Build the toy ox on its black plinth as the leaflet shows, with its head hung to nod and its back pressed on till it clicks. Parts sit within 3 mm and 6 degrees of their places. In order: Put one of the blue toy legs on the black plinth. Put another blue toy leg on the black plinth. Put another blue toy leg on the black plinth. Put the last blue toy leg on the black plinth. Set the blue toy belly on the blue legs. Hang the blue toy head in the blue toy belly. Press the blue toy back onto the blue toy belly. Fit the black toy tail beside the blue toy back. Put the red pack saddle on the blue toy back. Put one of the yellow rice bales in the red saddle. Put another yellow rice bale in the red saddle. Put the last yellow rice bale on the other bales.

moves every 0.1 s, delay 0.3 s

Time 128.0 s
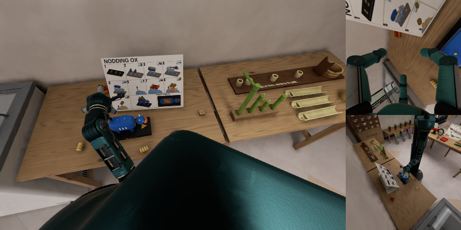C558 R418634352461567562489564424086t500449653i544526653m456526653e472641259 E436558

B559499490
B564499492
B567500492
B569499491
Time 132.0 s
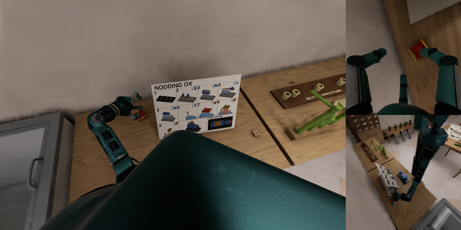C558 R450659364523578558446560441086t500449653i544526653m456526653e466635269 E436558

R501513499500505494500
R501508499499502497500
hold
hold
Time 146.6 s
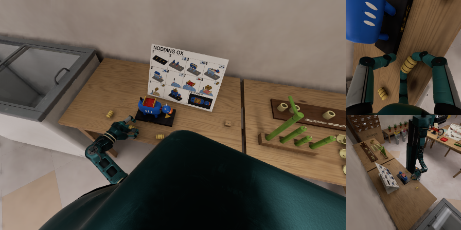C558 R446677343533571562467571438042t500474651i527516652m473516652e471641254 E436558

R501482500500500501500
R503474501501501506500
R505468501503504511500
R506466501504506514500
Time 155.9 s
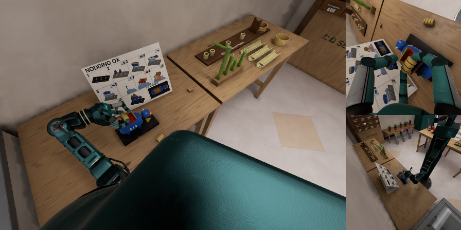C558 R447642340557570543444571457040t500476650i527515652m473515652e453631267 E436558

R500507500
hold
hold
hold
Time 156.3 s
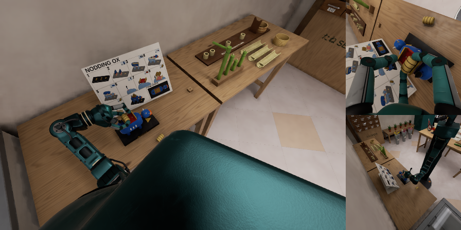C558 R447645340557570543444571457040t500476650i527515652m473515652e454631267 E436558

Rt500499500i492495497m509495497
R500499500t500494502i497498499m503498499
Rt500489502i502501500m498501500
R500499500t500489503i504502501m495503501
Ri504502501
Rt500497501
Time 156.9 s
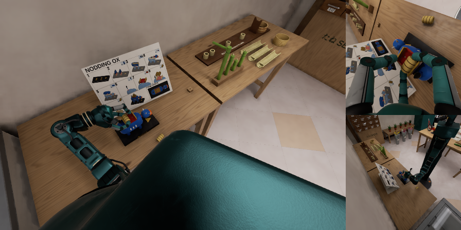C558 R447646340557570543444571457042t500475650i527516652m473516652e454631267 E436558

Rt500499500
R500498500
R500491500
R500483500500499501500t500498500i502501500m498501500
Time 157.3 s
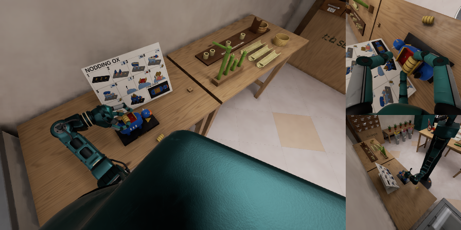C558 R447646340557570543444571457055t500464653i531518653m469518653e454631267 E436558

R499478498499498503500t500497500i503501500
R499478494498497505500m498501500
R497485489497494509500
R495494485496492513500
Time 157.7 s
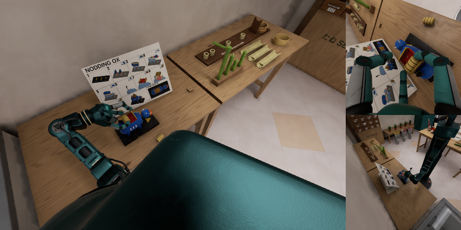C558 R447644340557571543444571457056t500464653i532518653m468518653e454631267 E436558

R494500483495491514500
R494502482495490514500
R493504480495489514500
R491506479495488514500
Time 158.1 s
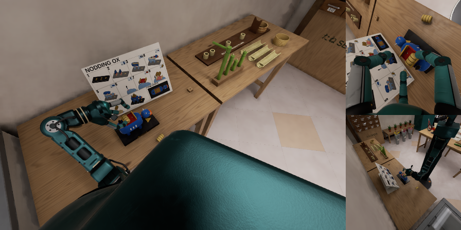C558 R445636336543579544439561449061t500461653i534520653m466519653e455632265 E436558

R488508477495487512500
R486509474494487511500
R484512472493486510500
R481514472493485509500
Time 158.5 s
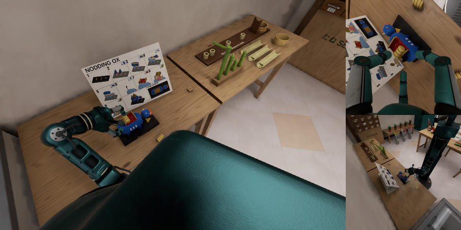C558 R441638327518589543438544435061t500461653i534520653m466519653e460636260 E436558

R478517471493485507500
R477519471492485507500
R476520472492485507500
R476520474492484507500
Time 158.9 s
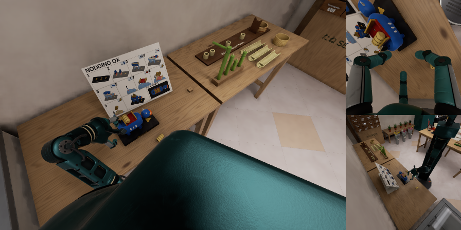C558 R434643317498593537446530421061t500461653i534520653m466519653e466640254 E436558

R476520476491484506500
R477520480489485506500
R477519484488486505500
R479518487488487504500
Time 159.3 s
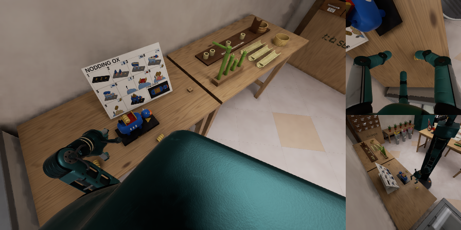C558 R422652303480595522466514407062t500461653i534520653m466519653e471642248 E436558

R480518489488487504500
R482518491488488504500
R487518494491491503500
R492516496494494502500
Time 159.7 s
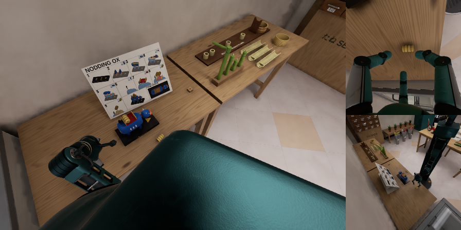C558 R412660295471596501486496401062t500461653i534520653m466519653e472642248 E436558

R496510497497497501500
hold
hold
hold
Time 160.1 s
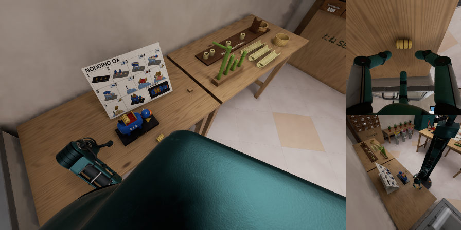C558 R407667291468594484500483401062t500461653i534520653m466519653e472642250 E436558

R501505501
R501510501
R501515500
R500517500t500503500i497498500m503498500
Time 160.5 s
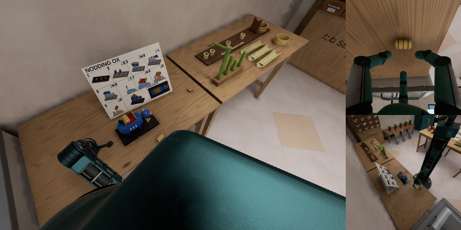C558 R406669291468593482501482402062t500461653i534520653m466519653e472642250 E436558

R500517500t500506500i495497500m505497500
R500515500
R500509500t500506500i495497500m505497500
Rt500505500i495497500m505497500
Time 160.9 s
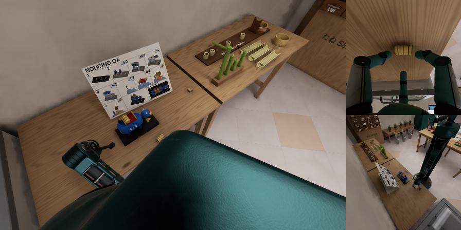C558 R406673291468593482501482402061t500461653i534520653m466519653e474643249 E436558

Rt500504499i495497499m504498499
Rt500506498i491495497m507496497
Rt500509497i488493495m509495496
hold
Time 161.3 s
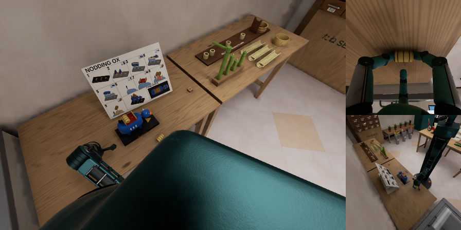C558 R406679291468593482501482402047t500468653i528516653m473516653e476643248 E436558

Rt500510497i488493496m506496498
hold
R500498500
R500491500
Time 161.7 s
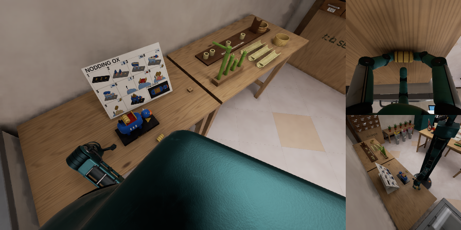C558 R406678291468593482501482402039t500469653i527515652m481511649e476643248 E436558

R501481502
R508472510501499502500m499500501
R515467519502498504500
R522465527502498506500t500509497i489494496
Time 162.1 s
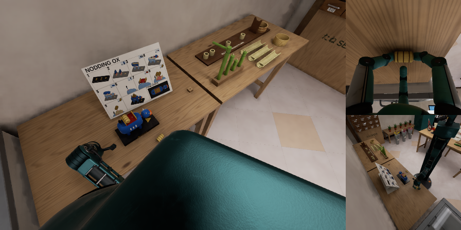C558 R406678291468593482501482402036t500469653i527516652m485509648e475643248 E436558

R525466532502499507500t500508497m499501500
R526467534500499506500i490494497
R525468533499498505500t500507498i491494497m498501501
R524467533498497505500t500509497i489493496m501500500
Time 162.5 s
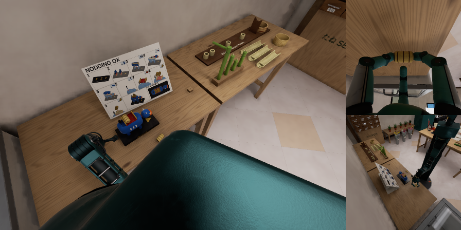C558 R412664298463592484504484401037t500469653i527516652m484509649e475642252 E436558

R525467533497497505500t500510497
R527468534496496505500i488493496m502499499
R529471534495495505500
R531477536494495506500t500509497
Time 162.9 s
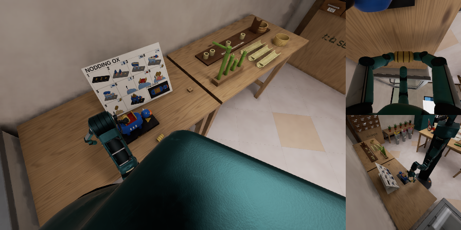C558 R423649313456588482508484402038t500469652i527516653m483510650e475640263 E436558

R534484537492496507500i489493496m499500500
R535495537490496508500
R534504535489496508500t500508497
R525511525492497505500t500509497
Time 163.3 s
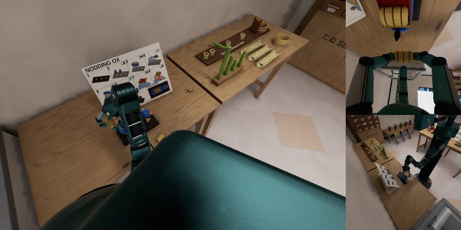C558 R433638325451583474515479403036t500470652i527516653m484509649e478632281 E436558

R514514513496499503500i488493496m501500500
R505511504
hold
hold
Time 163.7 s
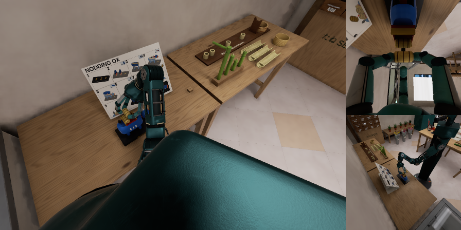C558 R448637341444572458525466409037t500470652i527516653m484509649e487625292 E436558

hold
R499503501500499499500
R499507501499499499500
R499509501
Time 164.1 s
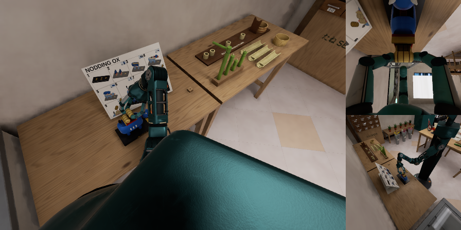C558 R450640342443571458525466409036t500470652i527516653m484509649e489625293 E436558

R499510500
R499508500
R500507499
R500507500
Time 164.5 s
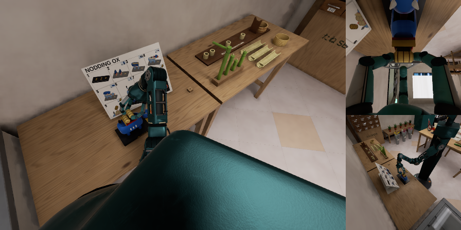C558 R449642342444571456526465410036t500470652i527516653m484509649e488625292 E436558

R500506500
R500503500
R500501500
hold
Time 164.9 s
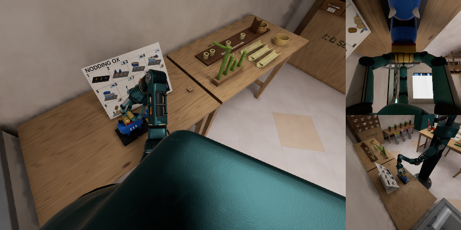C558 R449646342444571456525465410036t500470652i527516653m484509649e488626291 E436558

hold
R500499500t500507498i491495497
Rt500502499i497498499
R500498500t500499500i501500500
Rt500499500i501501500m499501500
Rt500499500i501501500m498501500
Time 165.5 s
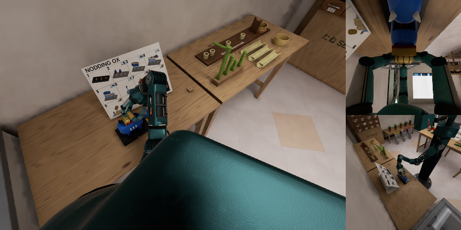C558 R449647342444571456525465410036t500470652i527516653m484509649e488626291 E436558

Rt500498500i502501500m497502500
Rt500495500i504502500m493504501
Rm489506503
Rt500498500i501501500m489506503
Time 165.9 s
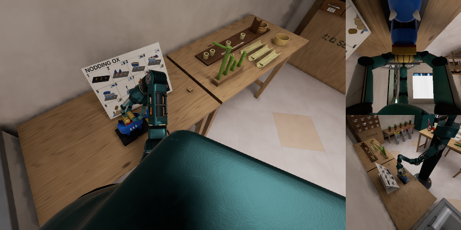C558 R449646342444571457525465410040t500468653i529517653m484509649e488626291 E436558

R500499500m492505502
R500492499
R500483499t500498500i501501500m495503501
R501478499501501498500i502501500
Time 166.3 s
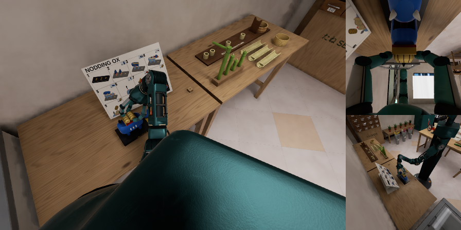C558 R449646342444571456525465410053t500463653i532519653m474515651e488626291 E436558

R502479497503503497500t500498500
R504486494506507494500m498501500
R507495491509510491500
R508500489510511491500
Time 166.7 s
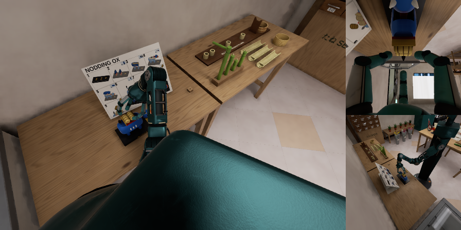C558 R449640342445572457524465410059t500462653i533519653m468519652e488624293 E436558

R508502489510512491500
R508504489510512492500
R508505489509513492500
R509507489509514493500
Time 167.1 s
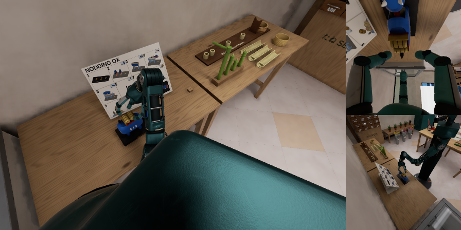C558 R452637339448582474509475404061t500461653i534520653m466520653e487629288 E436558

R509508489508514494500
R510510489507515495500
R510512489506516496500
R511514490504517497500
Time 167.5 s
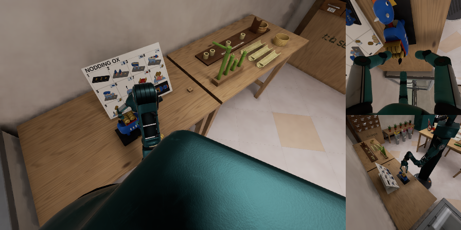C558 R456639335455589496487489401062t500461653i534520653m466520653e485635277 E436558

R512515491503518497500
R513516493502518498500
R514517495501518499500
R514517497500518500500
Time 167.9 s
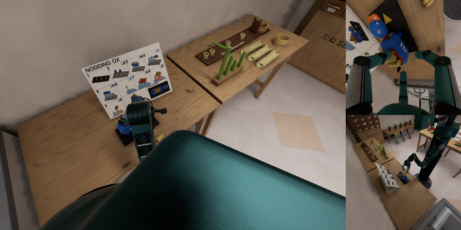C558 R461644331462591514463499407062t500461653i534520653m466520653e485641264 E436558

R514517499499518501500
R516518500497518502500
R517518501496517503500
R518517501494517504500
